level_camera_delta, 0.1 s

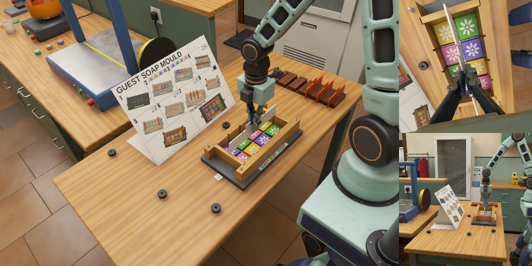R 111 666 690, 0 100 0, 69 0 -72, 2. Base. Camera 774, -7 70 71, 100 10 0

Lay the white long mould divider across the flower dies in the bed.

R499504500500500500498 B500500500
